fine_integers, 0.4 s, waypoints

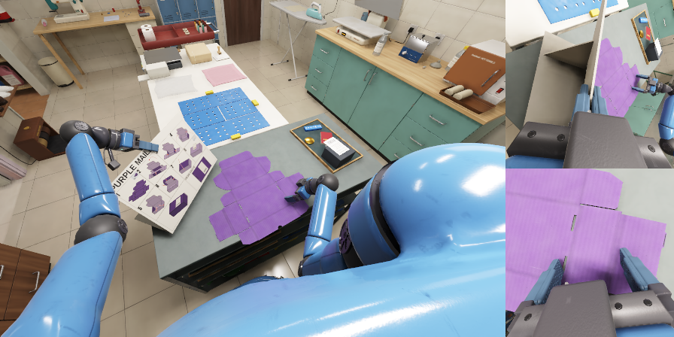R 429 -401 20, 46 22 -86, 44 -90 0, 94. L 715 111 279, 12 -69 -71, -60 -62 50, 7. Base. Camera 97 -28 817, 54 -25 -80, -42 -91 0
42935,-40053,2024,-28471,-6617,-7847,9400,71471,11121,27851,23010,-7127,4558,718,0,0,0

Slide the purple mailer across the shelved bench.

41335,-43060,1424,-28545,-6586,-7680,9400,71539,10905,27817,23023,-7159,4609,433,-1,-2,-1
